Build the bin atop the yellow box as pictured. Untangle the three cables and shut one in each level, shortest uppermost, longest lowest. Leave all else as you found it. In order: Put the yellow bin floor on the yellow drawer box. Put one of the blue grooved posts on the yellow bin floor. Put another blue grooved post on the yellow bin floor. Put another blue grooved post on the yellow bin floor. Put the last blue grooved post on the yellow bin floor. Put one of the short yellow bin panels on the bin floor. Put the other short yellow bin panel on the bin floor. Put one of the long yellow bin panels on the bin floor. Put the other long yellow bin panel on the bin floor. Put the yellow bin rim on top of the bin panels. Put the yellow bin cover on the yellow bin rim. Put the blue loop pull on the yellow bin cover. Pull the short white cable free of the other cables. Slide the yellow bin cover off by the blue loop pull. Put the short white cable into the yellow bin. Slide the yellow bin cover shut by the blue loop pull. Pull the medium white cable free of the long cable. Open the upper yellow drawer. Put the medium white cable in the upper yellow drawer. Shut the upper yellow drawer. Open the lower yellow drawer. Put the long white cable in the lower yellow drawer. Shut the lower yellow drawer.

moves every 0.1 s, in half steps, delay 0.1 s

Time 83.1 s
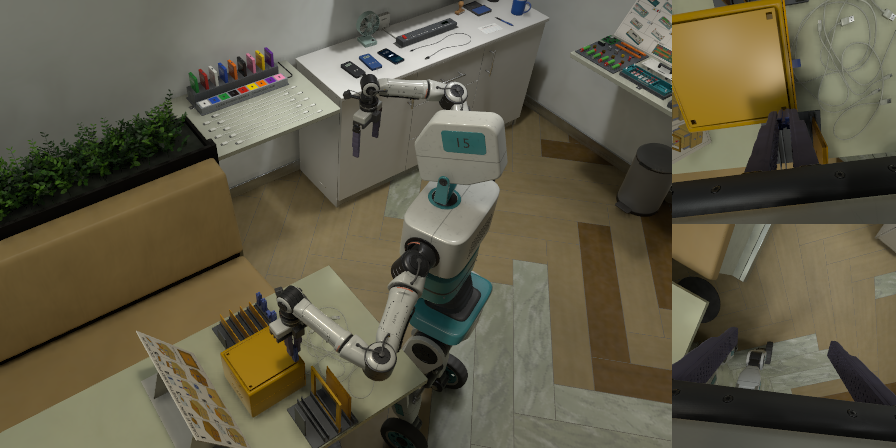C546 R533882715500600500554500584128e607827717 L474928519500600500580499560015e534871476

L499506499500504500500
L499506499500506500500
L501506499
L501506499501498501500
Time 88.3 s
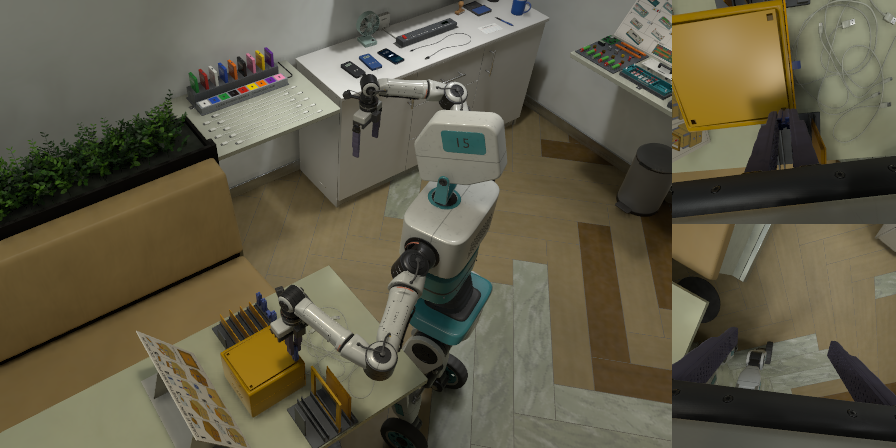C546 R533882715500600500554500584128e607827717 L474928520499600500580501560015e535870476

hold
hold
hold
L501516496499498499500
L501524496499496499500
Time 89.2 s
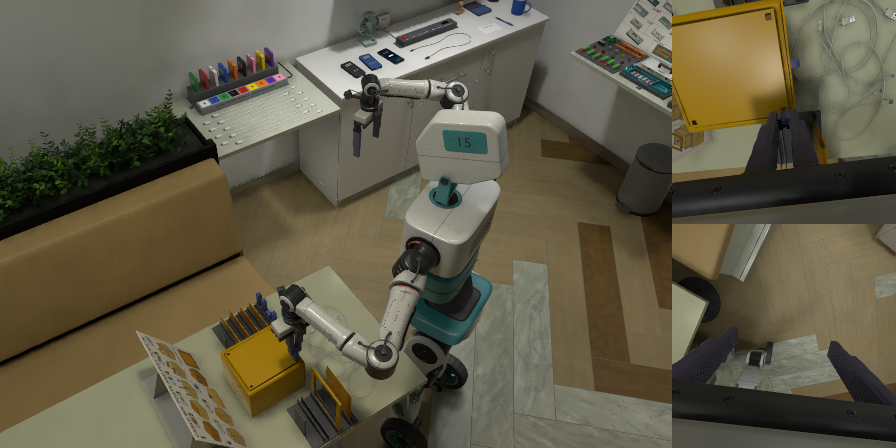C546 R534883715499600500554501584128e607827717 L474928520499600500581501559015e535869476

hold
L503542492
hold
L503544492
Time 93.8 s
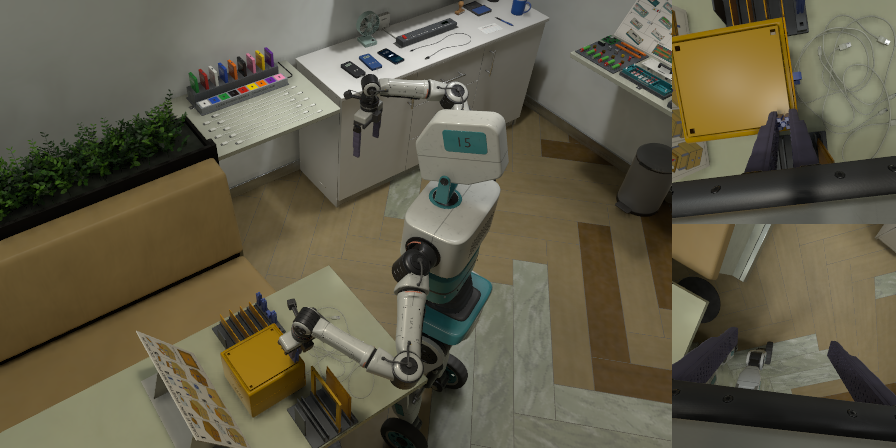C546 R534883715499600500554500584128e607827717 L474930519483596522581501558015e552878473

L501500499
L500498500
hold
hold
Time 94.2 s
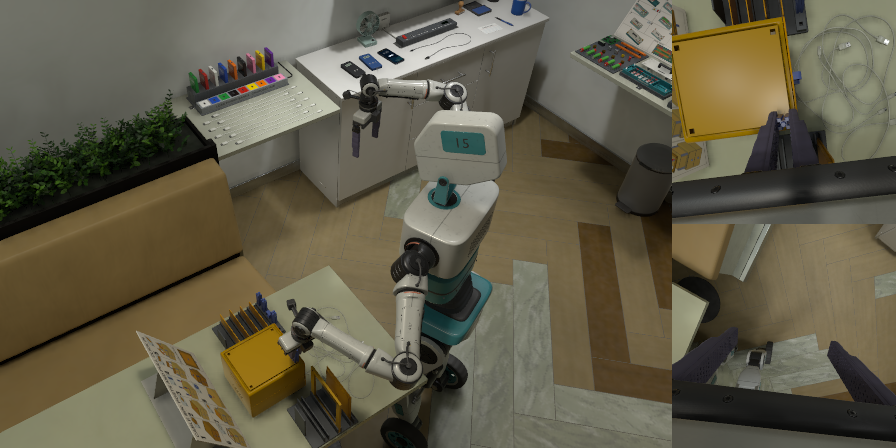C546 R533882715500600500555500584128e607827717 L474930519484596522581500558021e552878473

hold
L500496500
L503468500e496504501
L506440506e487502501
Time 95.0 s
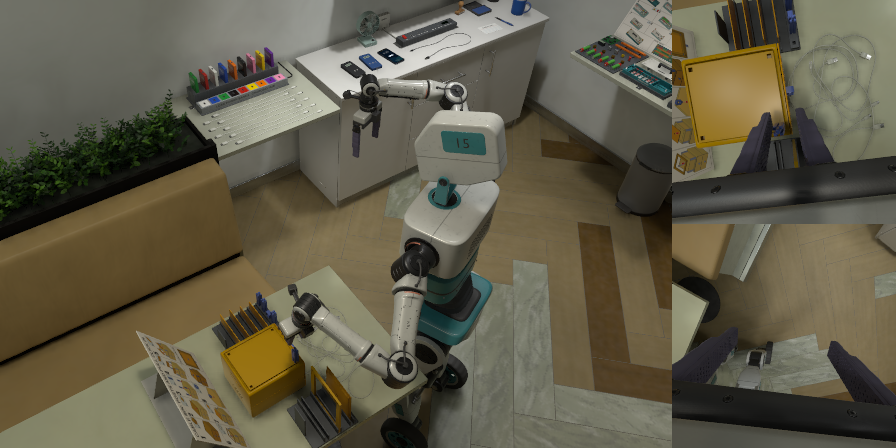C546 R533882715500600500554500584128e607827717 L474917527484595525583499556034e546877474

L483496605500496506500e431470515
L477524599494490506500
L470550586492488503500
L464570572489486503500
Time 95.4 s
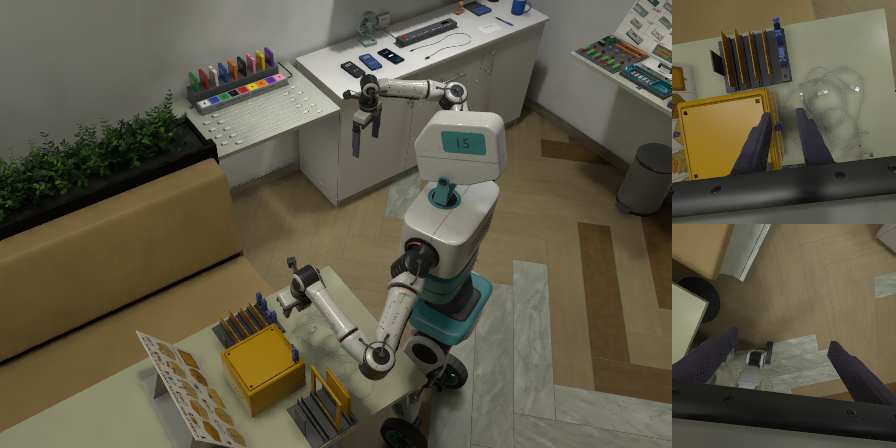C546 R533882715500600500554500584128e607827717 L471915549480595524582502557034e530870477

L462582561486488497500
L460586554484490493500
L457586554485496487500
L455582554485502482500e405472600
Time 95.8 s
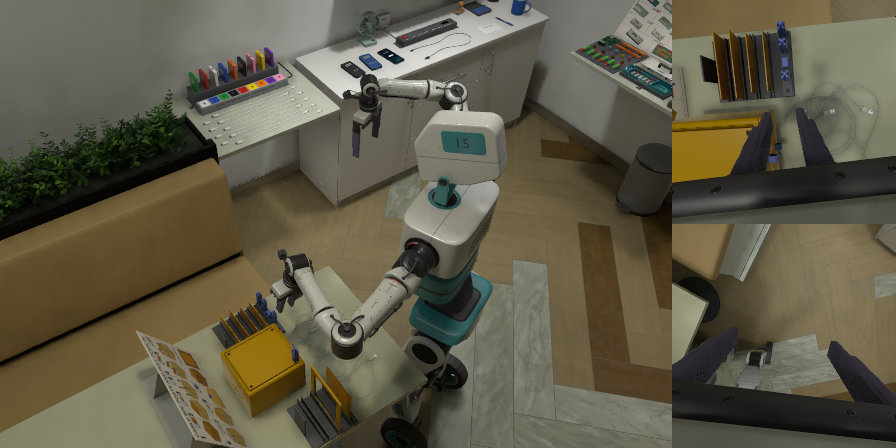C546 R533882715500600500554500584128e607827717 L462934565483598511577507564034e504859494

L453578555485508479500
L453568555486510477500
L470542535492508486500
L489514511499504496500
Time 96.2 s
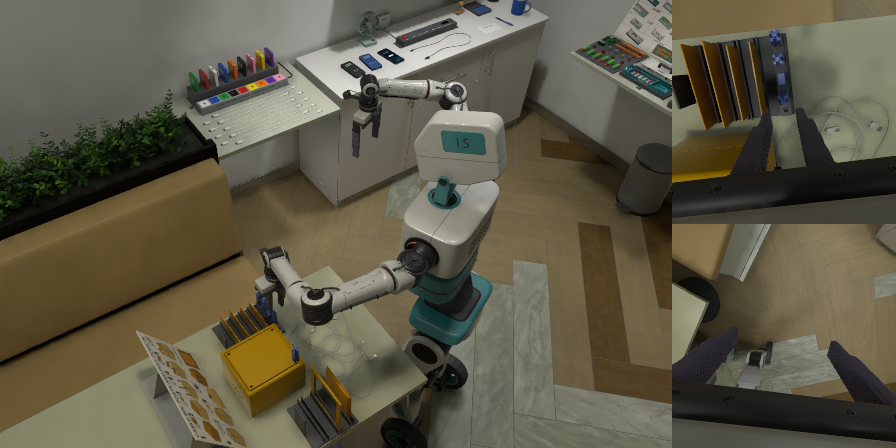C546 R533882715500600500554500584128e607827717 L453948576498600501580501560034e490857514

hold
hold
hold
hold
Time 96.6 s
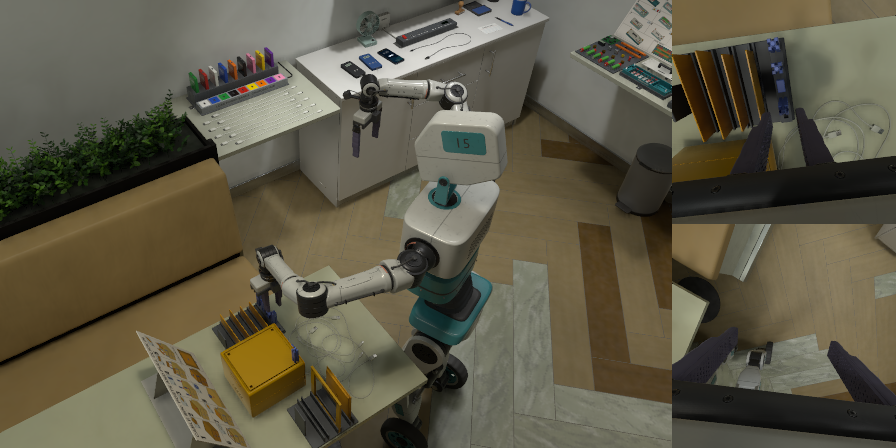C546 R533882715500600500554500584128e607827717 L452950577500600500581500559034e489858517

L500520500
L501540501
L500550500
L499548501
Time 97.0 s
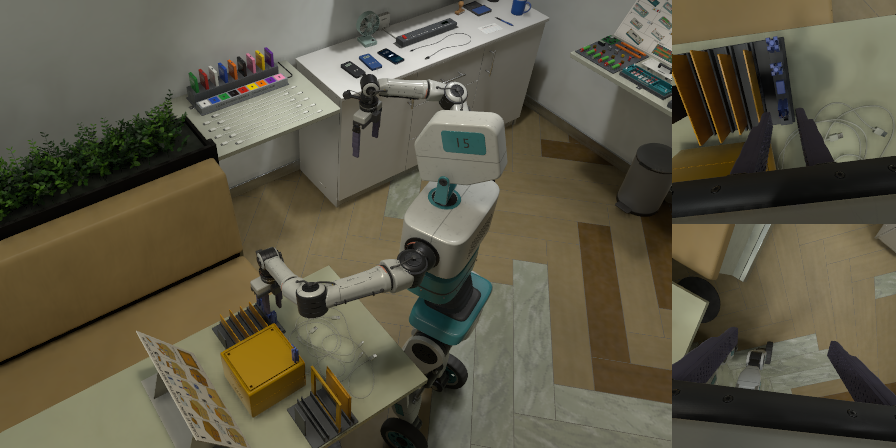C546 R533882715500600500554500584128e607827717 L452954578500600500581500559034e488859518

L500536500
L500522500
L500510500
hold
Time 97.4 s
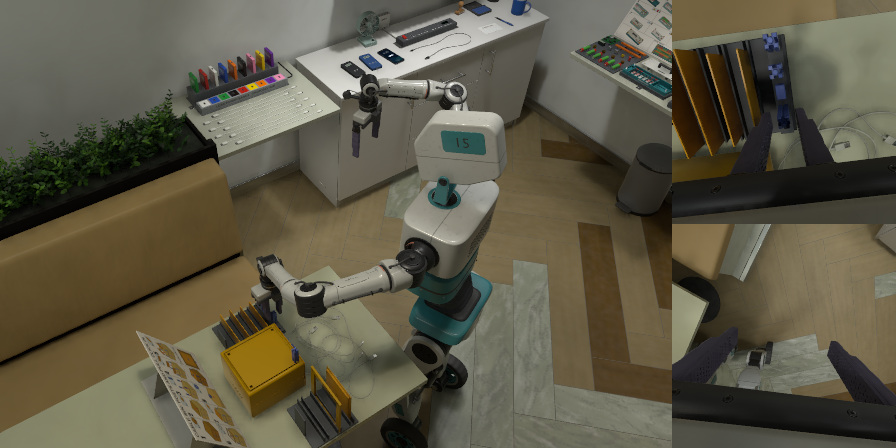C546 R533882715500600500554500584128e607827717 L452962578500600500581500559034e488862520

hold
L500500500500500500466
hold
hold
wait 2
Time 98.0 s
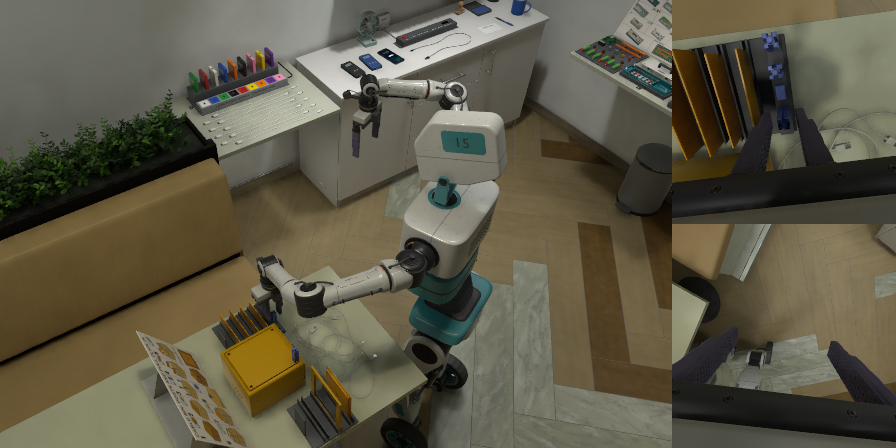C546 R533882715500600500554500584128e607827717 L452962578500600500581500559030e487862520

hold
hold
hold
L500470500
L499438496
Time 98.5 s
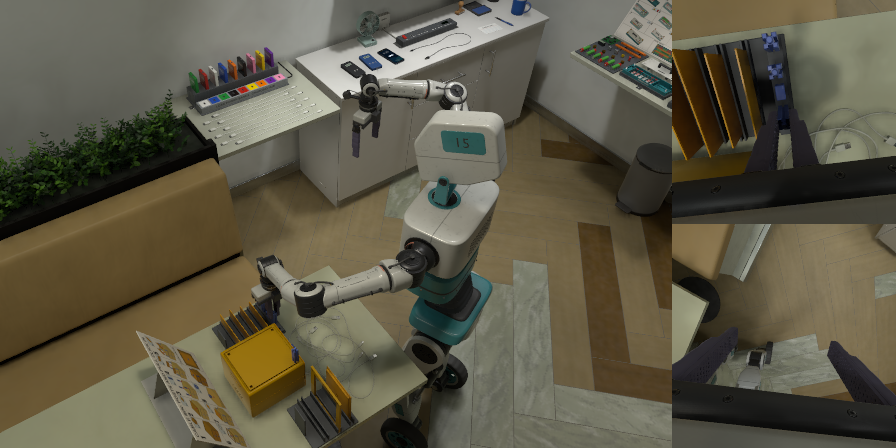C546 R533882715500600500554500584128e607827717 L452962578500600500581500559015e487862520

L494410480493498501500e511464477
L492394463487496504500e514458475
L490390448486494506500e517460472
L492396435484496504500
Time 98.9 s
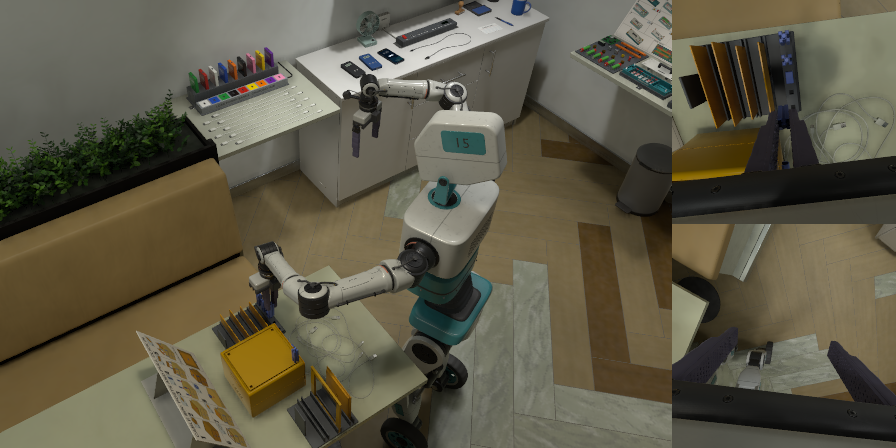C546 R533883715500600500554500584128e607827717 L451941572497600495580505560015e490856515

L493406419483496506500
L492418407484498507500
L492436392487500507500
L492452384489500506500
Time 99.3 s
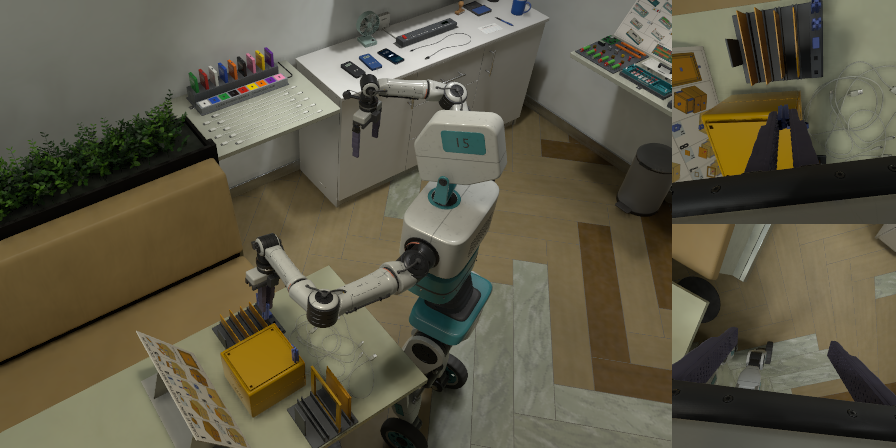C546 R533883715500600500554500584128e607827717 L449922554492599485578516561015e496851505

L492470381492500503500
L492482378496502501500
L489494378501504499500
L488504380506504497500
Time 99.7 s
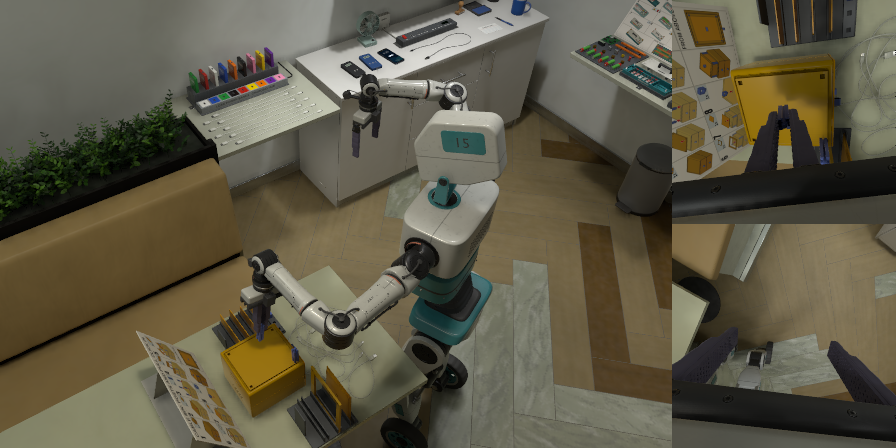C546 R533883715500600500554500584128e607827717 L447916528490598481578519559015e507857491

L484516384513502493500
L482522388518502490500
L482526400520504489500
L483526418518504490500
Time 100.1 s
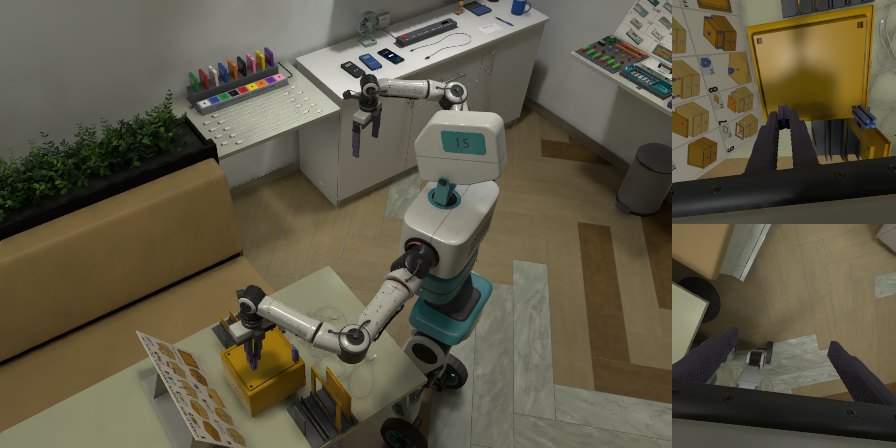C546 R533882715500600500554500584128e607827717 L444919503496600493580507559015e516863484

L487524453510502493500
L494520486501500499500
L499512501
hold
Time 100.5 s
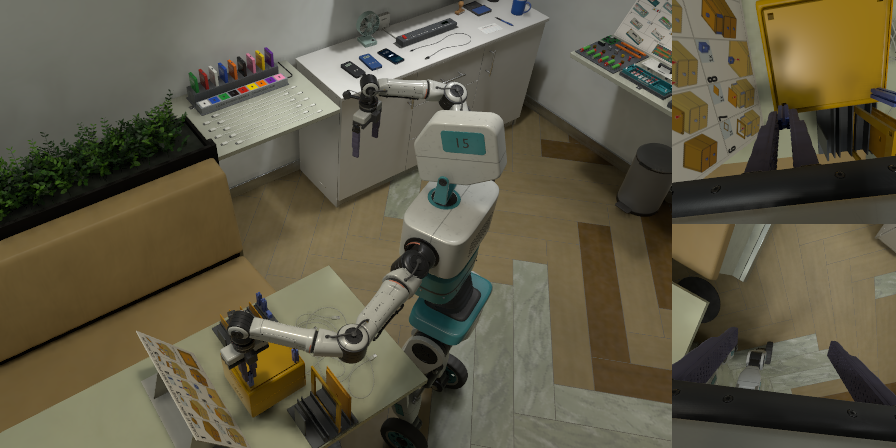C546 R533883715500600500554500584128e607827717 L442924495500600500581500558015e516863484

L500500500
hold
hold
L499504501
L499508501
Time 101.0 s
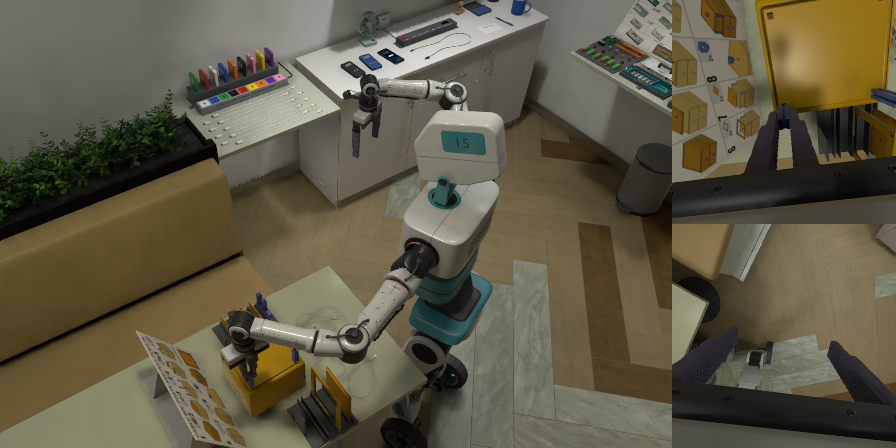C546 R533882715500600500554500584128e607827717 L442924495500600500581500558015e516863484

L500510503
L501512501
L500512500
L500512500
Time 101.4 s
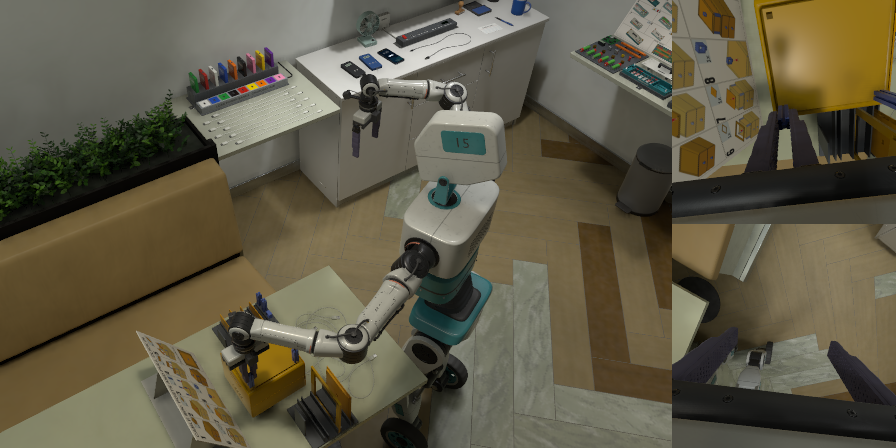C546 R533882715500600500554500584128e607827717 L442927495500600500581500558015e516863484

hold
hold
hold
L500508500
L500518500
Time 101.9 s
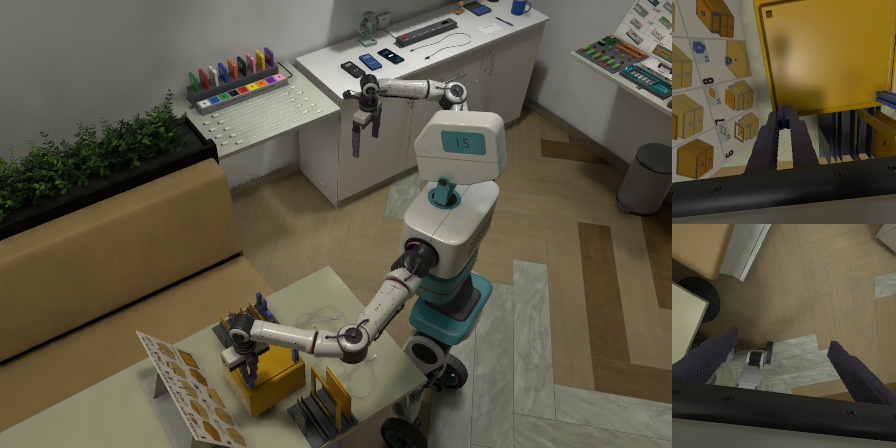C546 R533882715500600500554500584128e607827717 L442928495500600500581500558015e516863484

L500524500
L501532499501502499500
L500534497
hold
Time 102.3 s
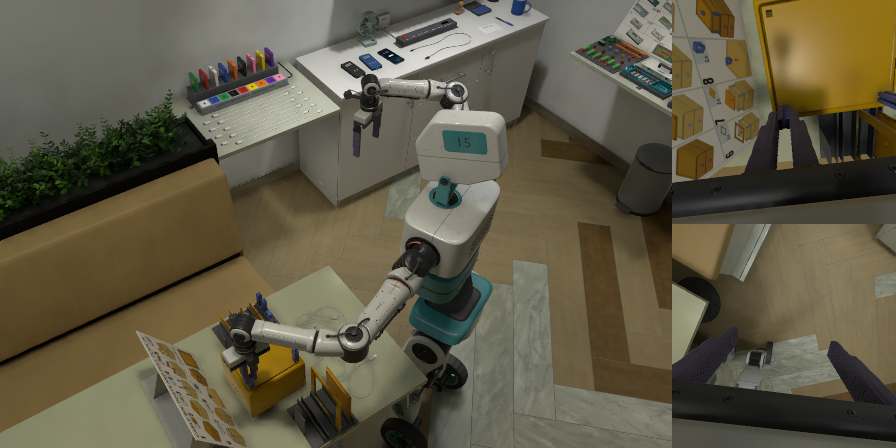C546 R533882715499600500554500584128e607827717 L442929495499600500581501558015e516863484

hold
hold
L501516499
L501502499501500499519
L500500500
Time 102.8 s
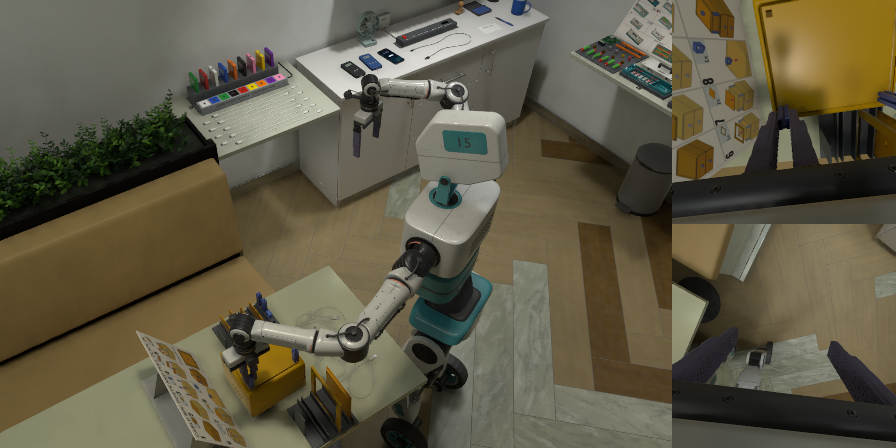C546 R533883715500600500555500584128e607827717 L442929495500600500581500558015e516863484

hold
hold
L500498500
hold
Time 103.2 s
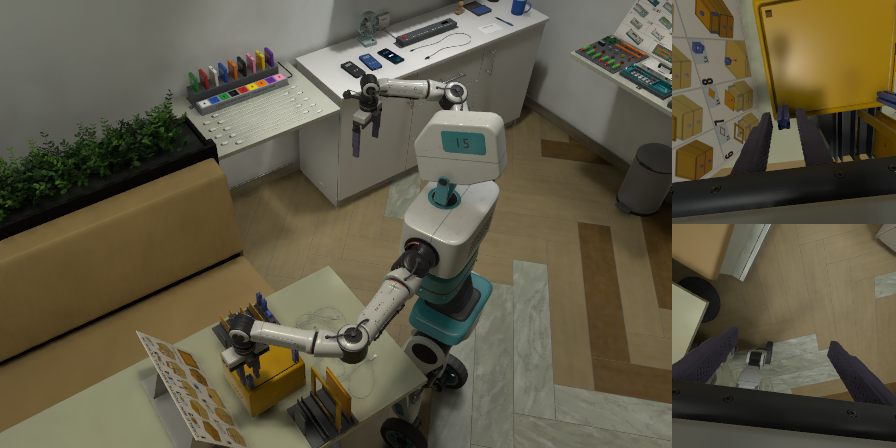C546 R533882715500600500555500584128e607827717 L442929495500600500581500558034e516863484

L500494500
L500464506
L497436520501498501500
L493434558501494507500
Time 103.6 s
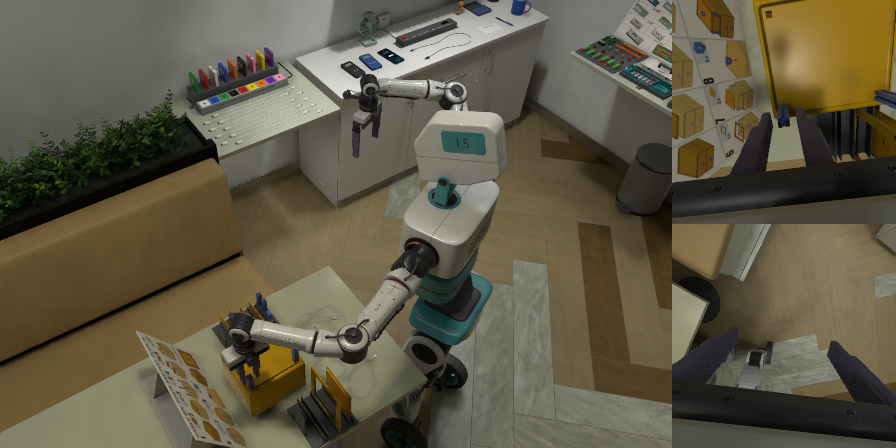C546 R533882715500600500554500584128e607827717 L442926495500600500581500558034e516863484

L488450596501488510500
L485464616500486511500
L487474620500488511500
L491486622499492510500
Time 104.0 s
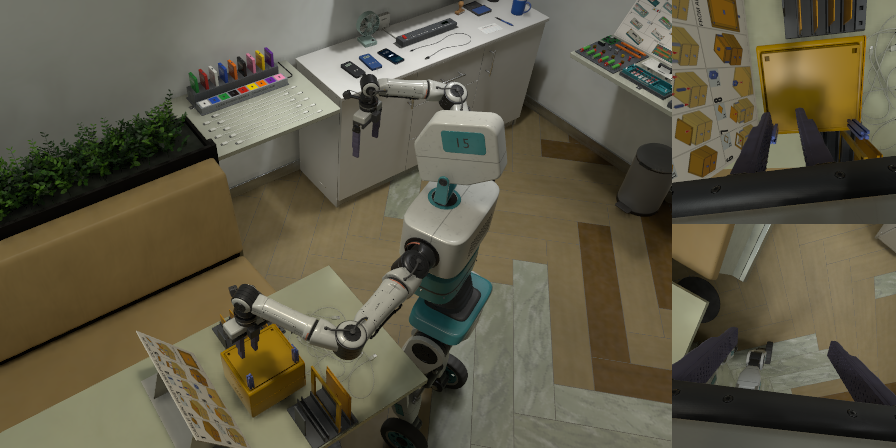C546 R533882715500600500554500584128e607827717 L440914513493600501577505564034e513860486

L495500620496494507500
L498518617493498504500e455476545
L501534615492502503500e452472554
L505548610492506500500e447480563
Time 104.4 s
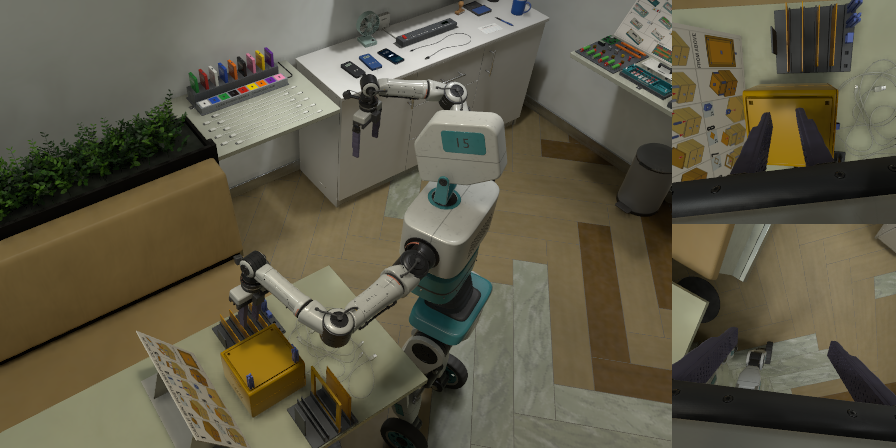C546 R533882715500600500554500584128e607827717 L438914539487599496573512567034e504856494

L508562605492508497500e450492566
L509574598494508494500e450496575
L509576595499508493500
L509578595504508490500
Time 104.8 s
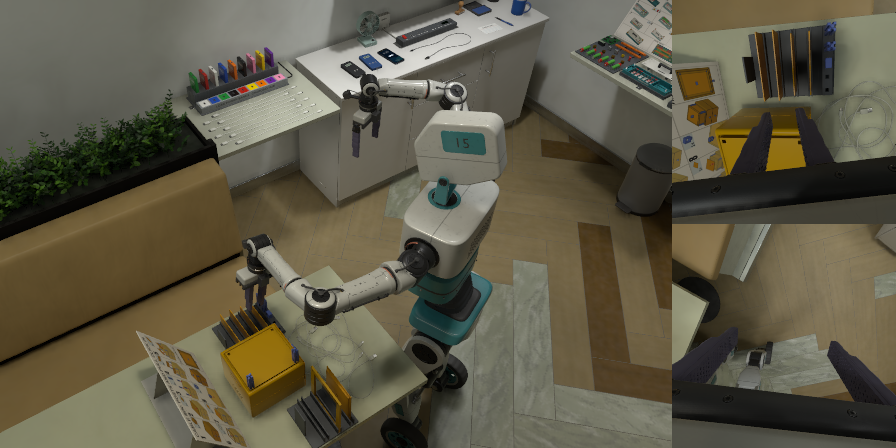C546 R533882715500600500554500584128e607827717 L440927562489599490577515562034e493853510

L508580596509506489500
L507580598514504489500
L505574593517504489500
L503546557
